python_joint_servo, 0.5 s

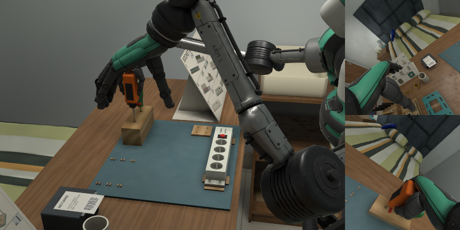R joints 73 31 -42 51 49 -64 9, 720 -316 199, 6 4 -100, 100 -1 6, 36, tips 15 16 124, 24 67 126, 6 67 126, -10 41 57, -22 41 52. L joints 93 56 -43 98 71 -106 31, 497 299 462, 0 0 -100, -100 0 0, 96, tips 15 12 123, 21 -106 124, 4 -106 125, -13 -107 122, -28 -104 102. Torso joints 300. Base. Camera 286 948 775, 20 -87 -45, -98 -20 -3
right.servo_j([1.266, 0.545, -0.738, 0.895, 0.848, -1.110, 0.161])
right.gripper.move(0.036)
right.move_thumb(0.015, 0.016, 0.124)
right.move_index(0.024, 0.067, 0.126)
right.move_middle(0.006, 0.067, 0.126)
right.move_ring(-0.010, 0.041, 0.057)
right.move_little(-0.022, 0.041, 0.052)
left.servo_j([1.621, 0.983, -0.747, 1.713, 1.247, -1.842, 0.539])
left.gripper.move(0.096)
left.move_thumb(0.015, 0.012, 0.123)
left.move_index(0.021, -0.106, 0.124)
left.move_middle(0.004, -0.106, 0.125)
left.move_ring(-0.013, -0.107, 0.122)
left.move_little(-0.028, -0.104, 0.102)
torso.move(0.300)
base.move(0.000, 0.000, 0.000)

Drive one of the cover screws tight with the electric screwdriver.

right.servo_j([1.244, 0.680, -0.684, 1.167, 0.881, -1.293, 0.243])
right.gripper.move(0.021)
right.move_thumb(0.018, 0.051, 0.114)
right.move_index(0.021, 0.045, 0.119)
right.move_middle(0.005, 0.046, 0.116)
right.move_ring(-0.011, 0.042, 0.056)
right.move_little(-0.021, 0.041, 0.052)
left.servo_j([1.621, 0.984, -0.746, 1.718, 1.248, -1.843, 0.542])
